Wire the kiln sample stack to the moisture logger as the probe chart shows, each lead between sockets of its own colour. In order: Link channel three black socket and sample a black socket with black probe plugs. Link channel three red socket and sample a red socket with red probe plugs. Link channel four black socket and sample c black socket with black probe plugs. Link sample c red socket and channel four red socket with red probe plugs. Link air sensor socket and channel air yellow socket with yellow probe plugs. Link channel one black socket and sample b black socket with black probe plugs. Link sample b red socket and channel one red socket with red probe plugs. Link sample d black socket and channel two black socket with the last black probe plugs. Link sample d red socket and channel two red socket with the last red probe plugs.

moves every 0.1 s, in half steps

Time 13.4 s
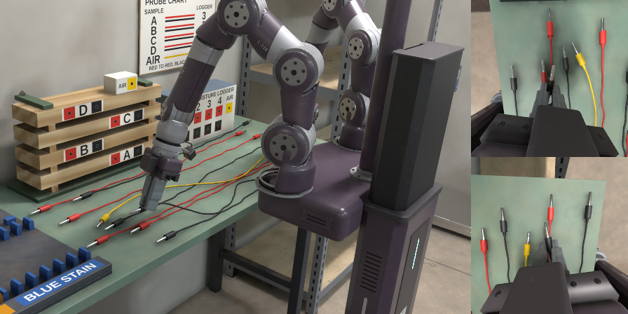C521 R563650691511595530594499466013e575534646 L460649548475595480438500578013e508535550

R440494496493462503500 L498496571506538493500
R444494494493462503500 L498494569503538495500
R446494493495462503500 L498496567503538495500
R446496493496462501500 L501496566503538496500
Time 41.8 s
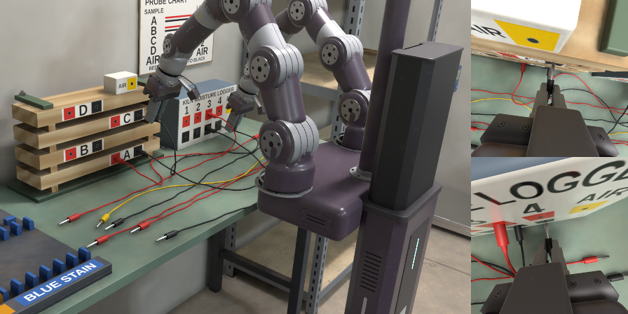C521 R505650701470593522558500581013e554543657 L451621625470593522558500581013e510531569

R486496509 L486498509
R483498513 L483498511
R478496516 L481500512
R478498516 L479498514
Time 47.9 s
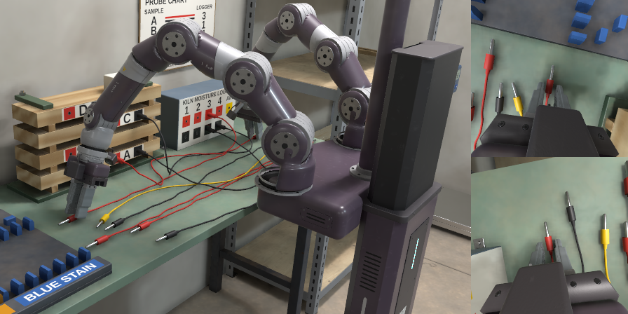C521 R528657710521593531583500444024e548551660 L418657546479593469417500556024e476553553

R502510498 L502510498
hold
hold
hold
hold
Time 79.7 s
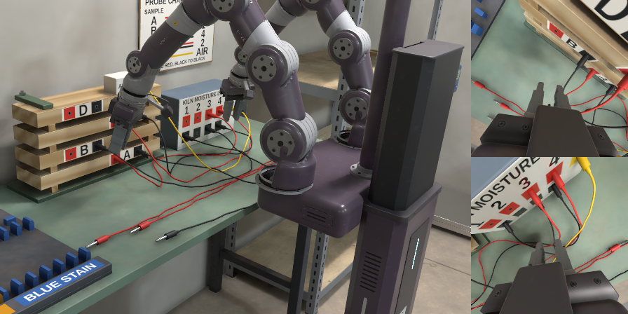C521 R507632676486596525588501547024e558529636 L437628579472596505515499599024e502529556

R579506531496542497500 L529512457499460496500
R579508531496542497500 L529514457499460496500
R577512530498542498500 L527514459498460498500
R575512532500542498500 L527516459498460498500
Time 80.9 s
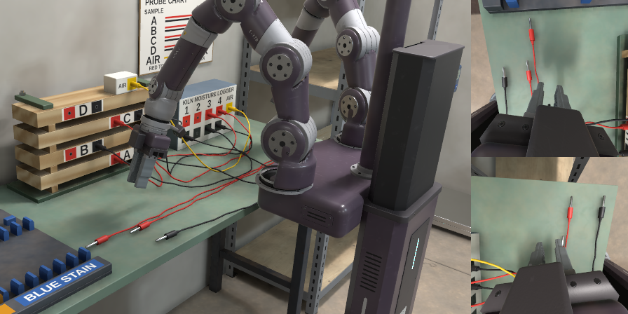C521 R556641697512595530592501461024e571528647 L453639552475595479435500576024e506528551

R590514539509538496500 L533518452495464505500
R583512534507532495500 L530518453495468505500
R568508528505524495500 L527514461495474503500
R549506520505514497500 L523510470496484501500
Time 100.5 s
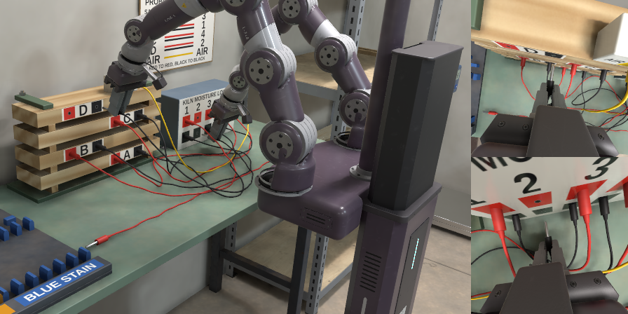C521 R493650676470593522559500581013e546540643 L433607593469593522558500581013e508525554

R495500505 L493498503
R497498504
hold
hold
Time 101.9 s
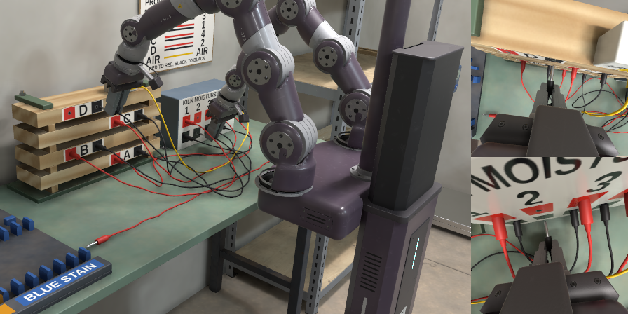C521 R491650677470593522559500581013e545541644 L431608594469593522559500581013e506526554

R491498506 L491498506500500500500
R490498510 L490498508
R487498512 L488498510
R483498513 L485498513
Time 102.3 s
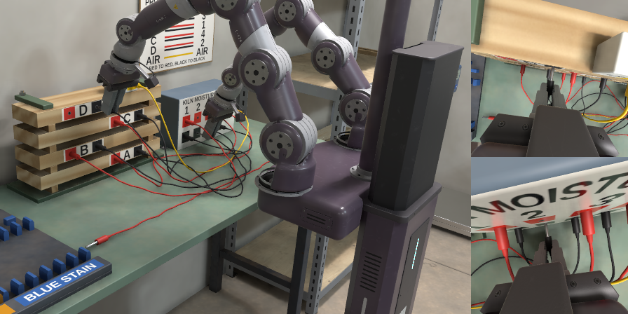C521 R487650679470593522559500581013e544543645 L428608596470593522558500581013e504528556

R481498514 L481498514
R480498516 L480498516
R476498517 L478498518
R476498517 L478498518
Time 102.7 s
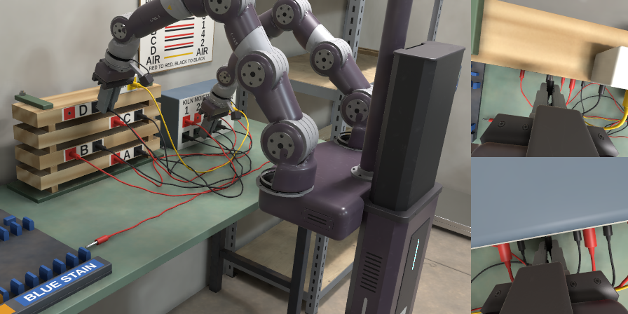C521 R485650681471593521559500581013e542545646 L425607598471593521559500581013e500530558

R474498519 L476500519
R476500517501498504500 L476500519
R483500513 L480500516
R492498507 L494498507
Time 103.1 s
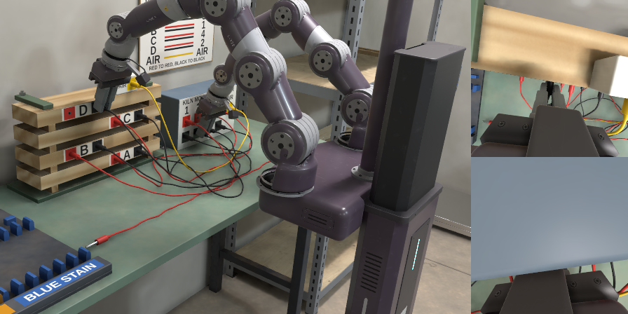C521 R483650683471593521558500581013e541547647 L423608599471593521558500581013e498532559

R497498504 L502498502
R502498498 L506498499
R507498497 L509498496
R507498497502500502500
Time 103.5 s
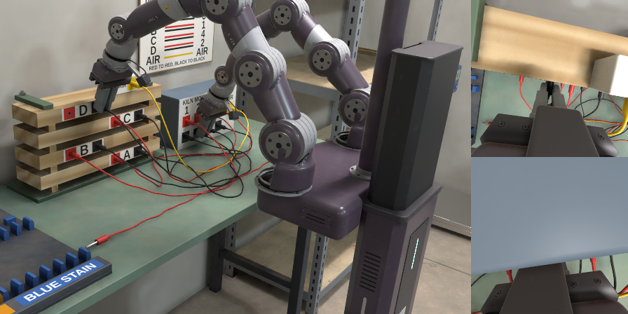C521 R483650683469593521558500581013e541546647 L423608599469593522559500581013e499530558

hold
hold
L504496499
L504496499500500500500
hold
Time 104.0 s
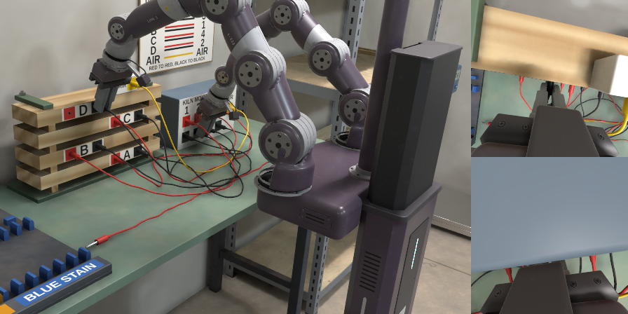C521 R483650683469593522558500581013e542545647 L423608599470593522559500581013e499530558

hold
L504496499
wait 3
R507496495500500500511 L504496499500500500511
hold
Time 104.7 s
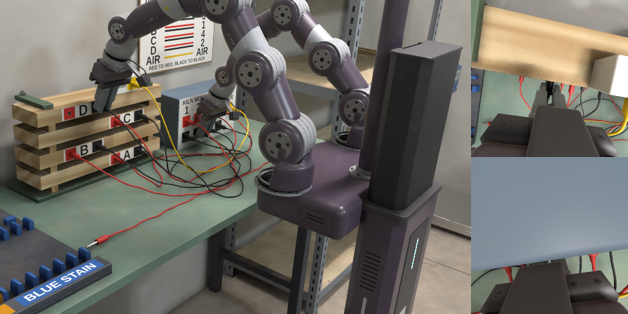C521 R483650683469593522558500581024e542545647 L423608599470593522558500581024e500530558

hold
hold
hold
R505488497 L507488495
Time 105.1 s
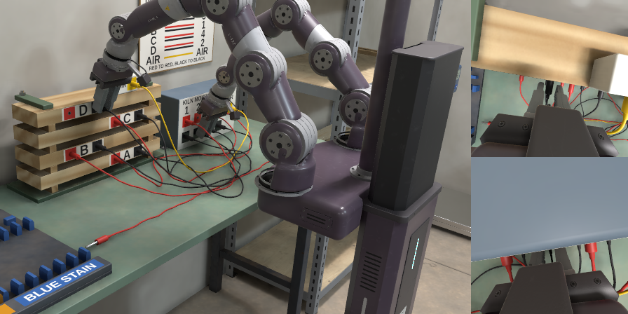C521 R484650682469593522558500581024e542545646 L423607599470593522559500581024e499530558

R516466491500502500500 L517466485
R531446488498512498500 L525454458500490500500
R546438485495526495500 L527456428500474500500
R552442486495534493500 L522474413500464500500
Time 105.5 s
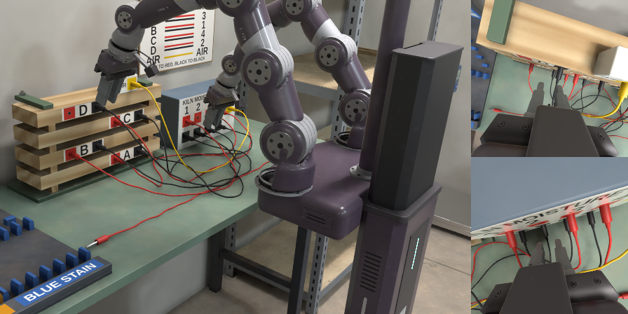C521 R491639680474594523568501574024e548538642 L428599588467592519549500587024e506526553

R555452491493538492500 L516496411500460500500
R558466496493540492500 L513514417498460498500
R560478498493540494500 L514522423498460500500
R561488500495540495500 L517526426498460500500
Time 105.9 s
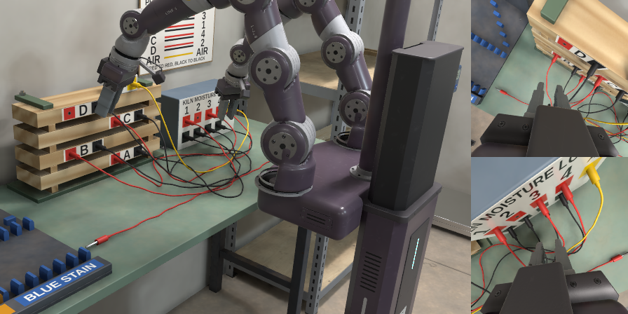C521 R502633679484596525585501552024e555532639 L430603572463593509522499598024e512523548

R563496501495540495500 L519526430498460500500
R563502503495540497500 L518528432498460500500
R558506504496540497500 L517530436498460500500
R558508506498540498500 L519530439500458500500
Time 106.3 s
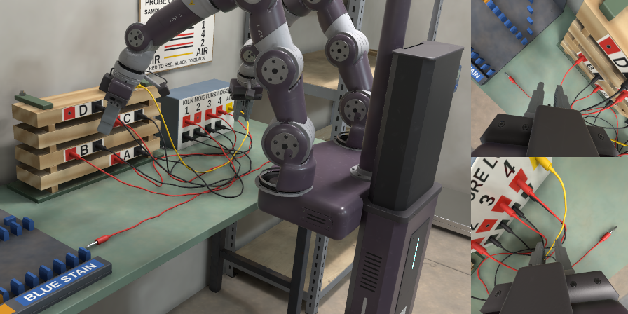C521 R515634680493597525597500525024e560529638 L434609558463593498493499600024e514522546

R558510506500540500500 L519532439500458500500
R556510506502540500500 L519530439498460500500
R556512506502540498500 L519532437498460500500
R556512507502540498500 L519534439498460500500
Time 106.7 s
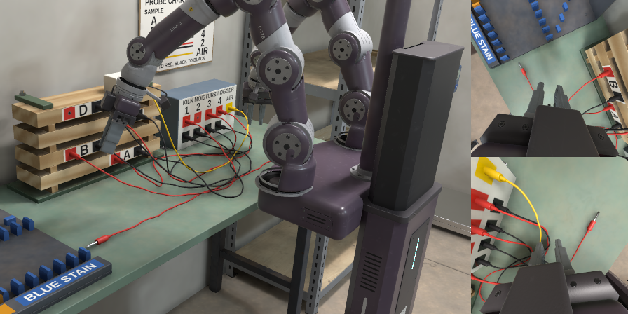C521 R526636681501596527600500496024e562528639 L437616545465593488465499594024e514522544

R558512508504540499500 L519536439500460500500
R560512506506538499500 L519538439500460500500
R562512507507538497500 L519544439498460500500
R564514507507538495500 L515552440498460500500
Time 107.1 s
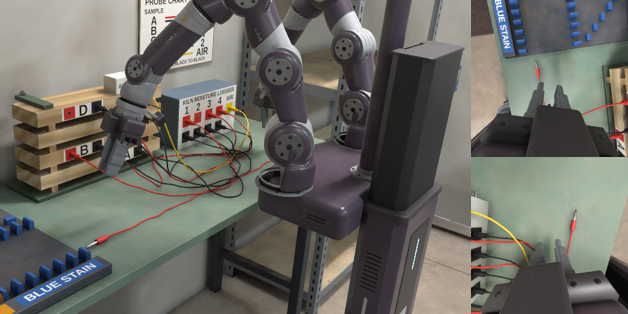C521 R539639683510595529595500468024e564528640 L440625533470593478440500580024e509524542

R566514508509540496500 L509562445498458500500
R566514508509536496500 L505568454500462502500
R564514507507530495500 L501570465500468502500
R552510505505522497500 L499558477500476500500
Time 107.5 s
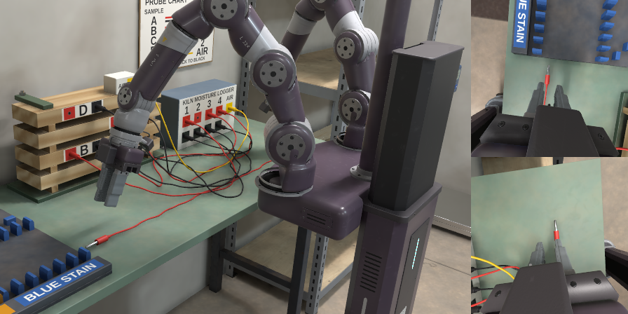C521 R552643685519593531584500446024e566529642 L441639524477593472422500562024e499530540

R540508504502516498500 L497542485498484500500
R524508501502508498500 L498526491
R512508500 L500516498500498502500
R504504499 L502506500
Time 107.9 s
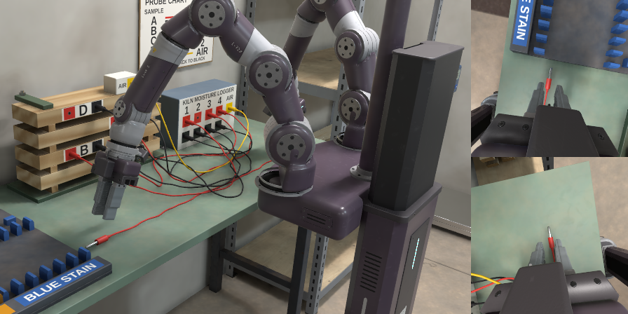C521 R556644685522593531581501442024e567530644 L440645523478593470419500558024e493535540

hold
R502500500
hold
hold
hold
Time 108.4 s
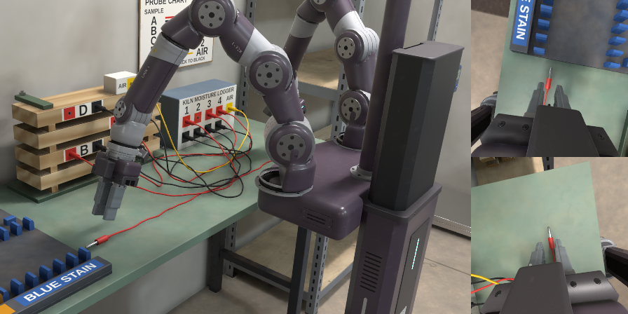C521 R556645685522593531581500442024e566530644 L440645523478593470419500558024e493535540

R499516496 L502516498
R498534491498502500500 L502534498
R498546491 L502548500
R497550493e466532528 L502552500
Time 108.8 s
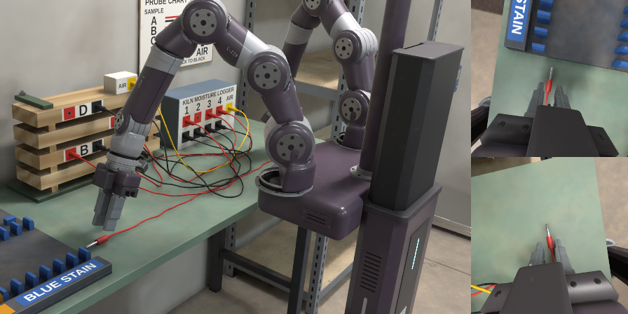C521 R555652684523593530581499441024e562534647 L440653523478593470419500558024e489539540

R499542496 L502542500500500500500
R503530496 L502528500
R502516498 L502516498
R502508498 L502508498
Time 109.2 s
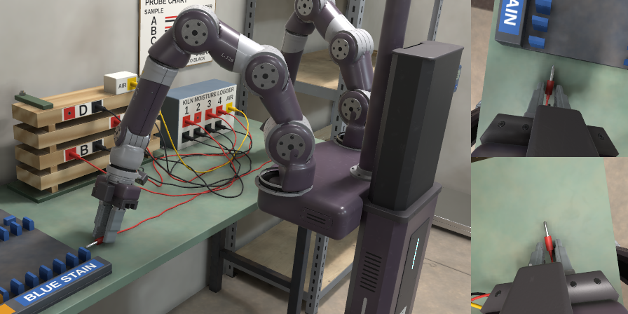C521 R555658684522593530581500441024e558539651 L440658522478593470419500558024e485544540

R502504500 L502502500
hold
hold
R502500500500500500476 L502500500500500500476
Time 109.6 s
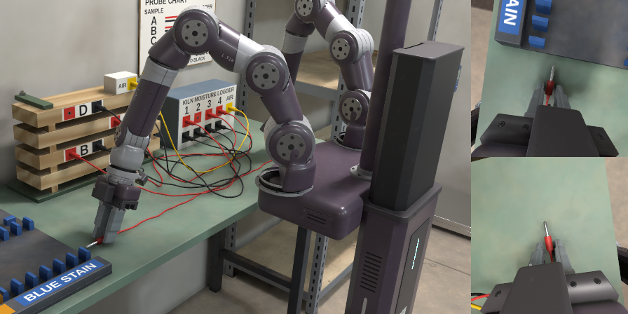C521 R555659684522593530581500441024e558539651 L440659522478593470419500558023e485544540

hold
R502500500
hold
R502496500 L502498500
R500478500500498500500 L502480500
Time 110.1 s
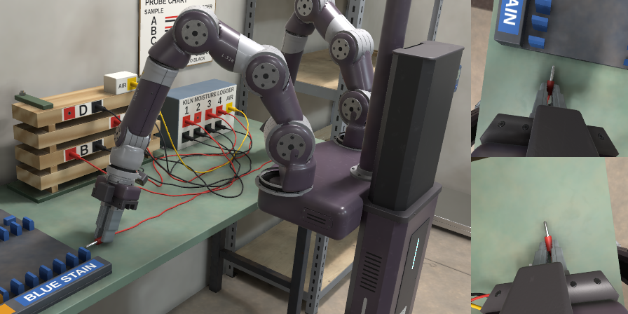C521 R555658684522593530581500441012e558539651 L440659523478593470419500558012e485544540

R496458501500494500500 L501456504500506500500
R484444501500484500500 L498434510500518500500
R471442500500472500500 L492424517500530500500
R459448500500464500500 L488426520500536500500
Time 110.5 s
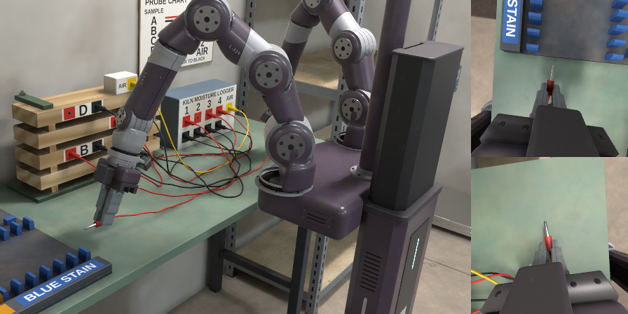C521 R551648684518593533587500451012e563532645 L439647525474593473426500567012e492536540

R457458501500462500500 L487432522500536500500
R455466501500462500500 L487440522500536500500
R456470497500462502500 L489442524500538500500
R454476495500462502500 L489446524500538500500
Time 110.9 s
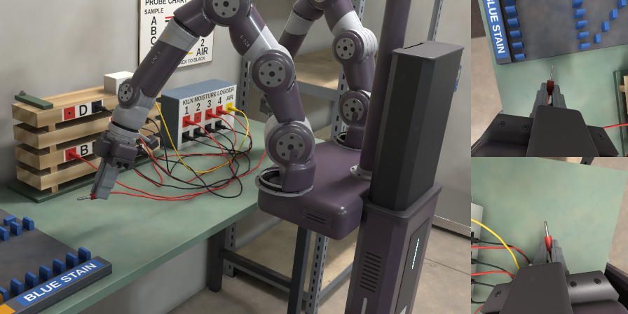C521 R541640683509593536597500477012e565528639 L436634530468593480447500585012e501528541

R454478495500464502500 L490450527500538500500
R454482495500464500500 L488452530500538500500
R454484495500464500500 L487454532502536500500
R457486493500462502500 L486458536502536500500
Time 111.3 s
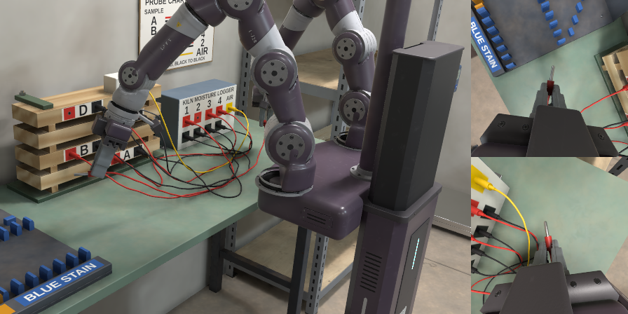C521 R531637682499593538600499504012e565527637 L434624536464593489471500596012e507525541

R457486493500462502500 L488462538500538500500
R455486491500464502500 L488464540500538500500
R455488491500464500500 L490466541502538500500
R455488491500462502500 L489466545502538500500
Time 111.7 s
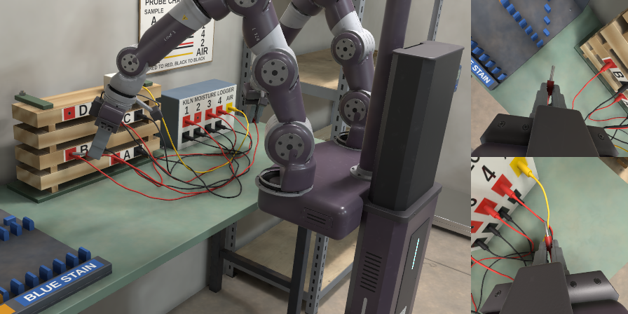C521 R522634680489593536595499531012e564527636 L431616544462593499498500600012e509524542

R453488490500462502500 L488468547500538500500
R451490490500464502500 L488472549500536500500
R451494490500464500500 L486474550502536500500
R449496491500462500500 L485474554502538500500
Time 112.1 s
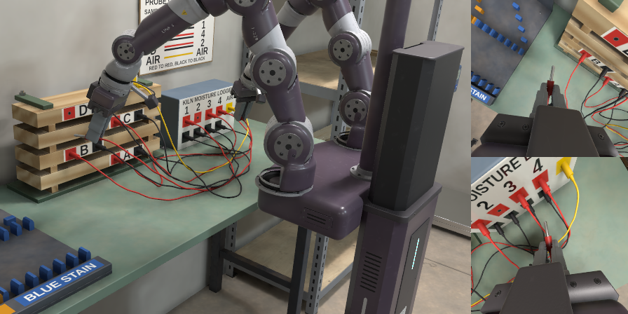C521 R512632679481593532585500552012e562527636 L428611553463593508522500598012e509524543

R447500489500462502500 L486474558502538500500
R443508488500462502500 L485478564500538500500
R443516488500464502500 L482484568500536500500
R453522490500472500500 L484496558502528500500
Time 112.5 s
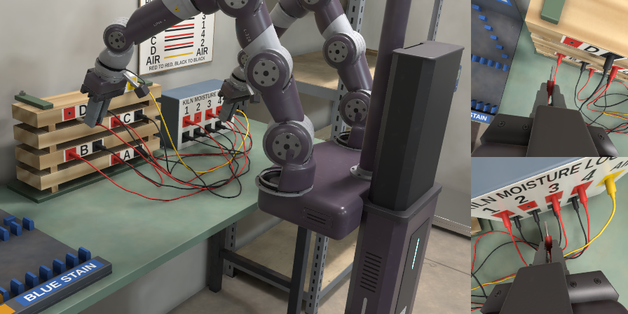C521 R499634676472593525566500575012e557530638 L424606568468593519551500586012e505525546

R467520493500480500500 L487504544502520500500
R480512500500488502500 L488504528
R487502505 L491500514
R492498507 L492498507
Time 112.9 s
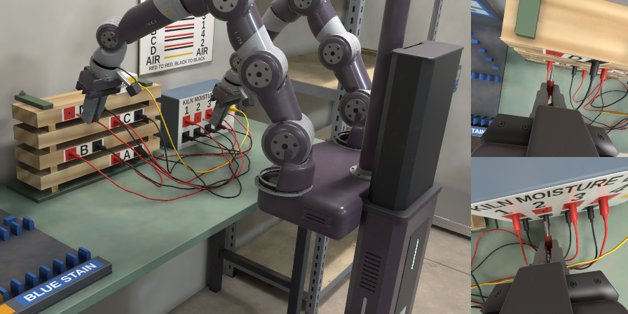C521 R493637676469593522558500581012e553533640 L421607575470593522558500581012e501528548

R497498505 L495498505
hold
hold
hold
hold
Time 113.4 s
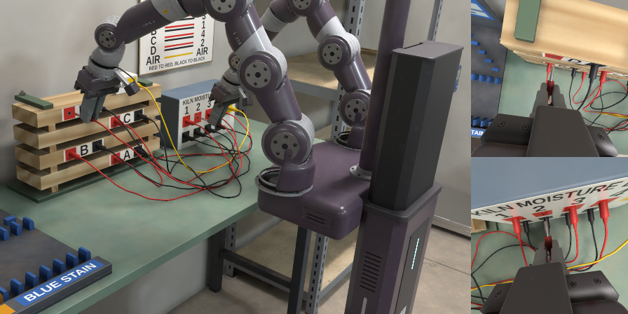C521 R492637677469593522558500581012e552534640 L420607576470593522558500582012e500528548

hold
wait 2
R495498503 L496500501500502500500
R489500506 L487500503
R487500505 L484500507
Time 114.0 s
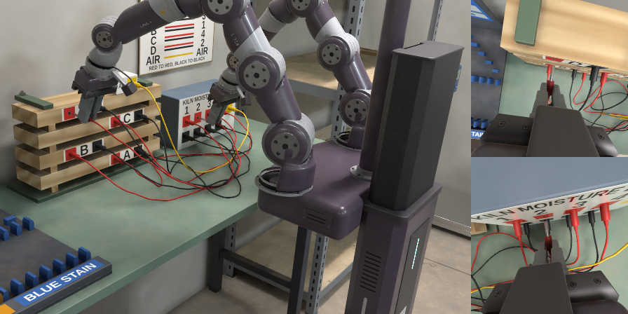C521 R491637677469593522558500581012e551535640 L418607576470593522559499581012e499529549

R488498508 L484500509500500502500
R490498510 L488498510
R487498512 L487496512
R485498513 L485498513
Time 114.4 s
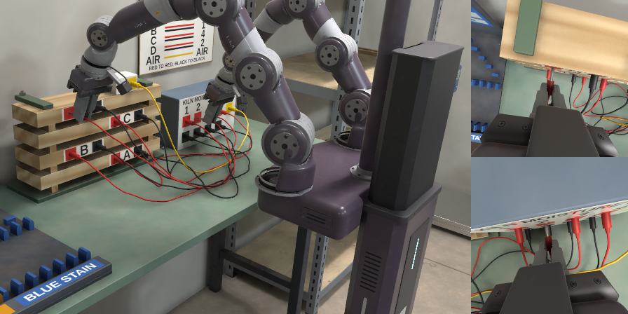C521 R488637679469593522558500581012e550536642 L415608578470593522558500581012e496531550

R481498514 L481498514
R481498514 L480498516
R476498517502500500500 L476498517
R476498517 L478498518
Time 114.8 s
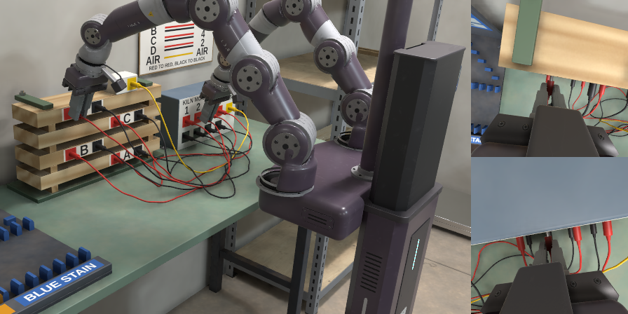C521 R485637681471593521559499581012e547539643 L412608580471593521559500581012e492534552

R474498519 L474498519
R476500517 L476500519
R483500513
R491498506 L492498507
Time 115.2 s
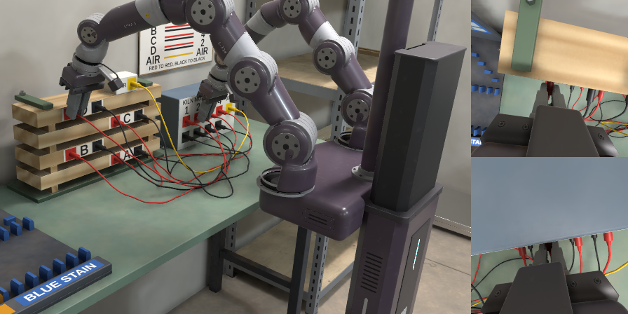C521 R483637683471593521559499581012e546540644 L410608582471593521559500581012e490535553

R497498504 L497498504
R502498500 L502498498
R505498497 L507498497
R505498497 L507498497
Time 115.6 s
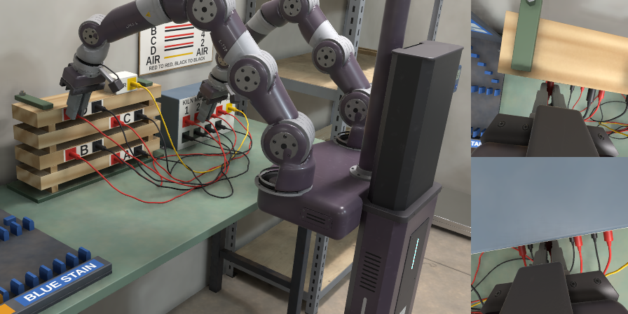C521 R483637683470593522558499581012e547539643 L410608582469593522559500581012e491534552

hold
R505498497
hold
R505498497498500500512 L507498497500500500512
hold
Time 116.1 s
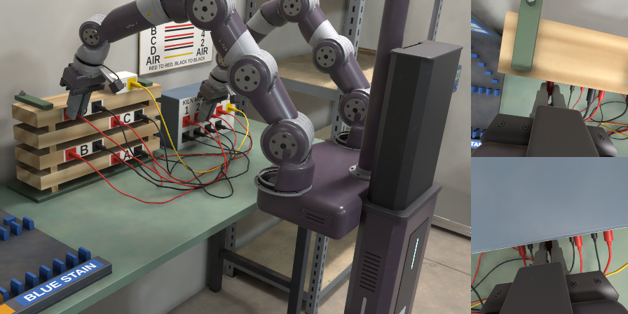C521 R483637683470593522559500581012e547539643 L410608582469592522559500581021e492533552

hold
hold
R502496500 L502496500
R509482496 L507482497
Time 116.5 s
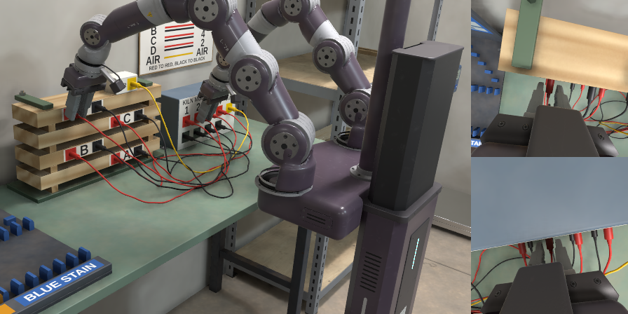C521 R483637682470593522558500581024e547539643 L411608581469593522559500581024e492533552

R519462488 L516466491
R535444477 L533454478503500505500
R548434467 L546450467507500508500
R557432461 L555454460508500510500
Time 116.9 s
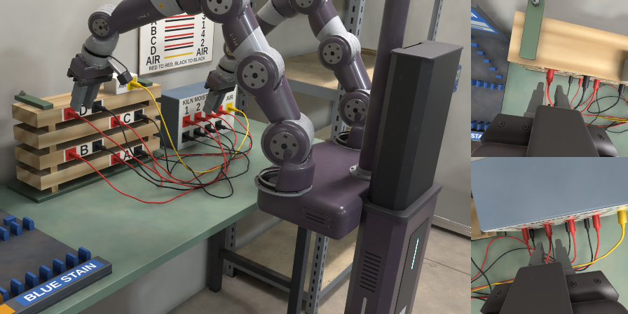C521 R490627678469593522558500581024e556531638 L416600577466591524559500581024e501528548

R560436457500500500500 L559462461508500510500
R555446460 L555472462506500509500
R548454467 L548480467505500507500
R534468476 L534486476503498505500
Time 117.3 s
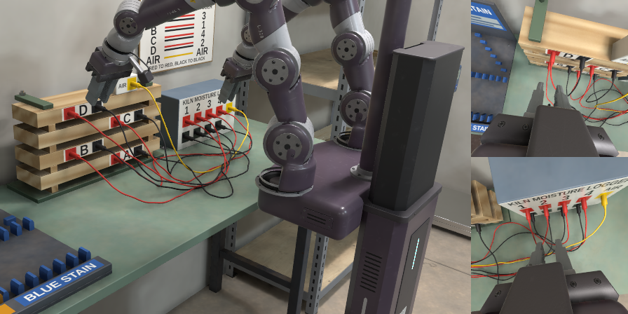C521 R501615670469592522558500581024e569523630 L427593569460587529559500581024e515521543

R524480484 L522490484
R514490491 L514494493500500500500
L507498497
hold
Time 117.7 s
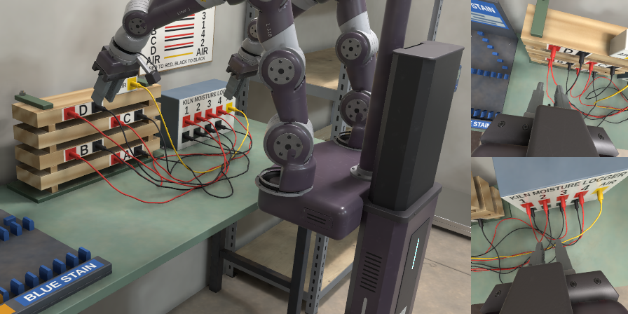C521 R504612668469593522558500581024e573522627 L430592567459586530558500581024e519520542

hold
hold
hold
hold
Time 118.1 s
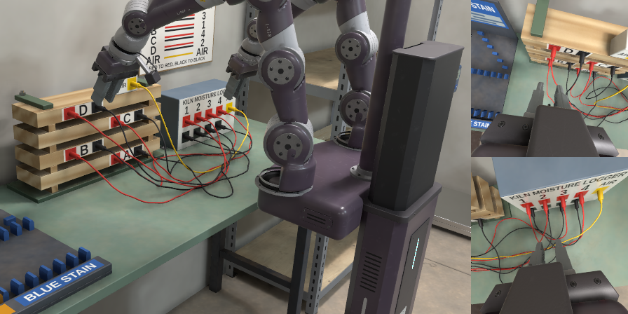C521 R504612668470593522558500581024e573522627 L430592567459586529558500581024e519521542

hold
hold
hold
hold
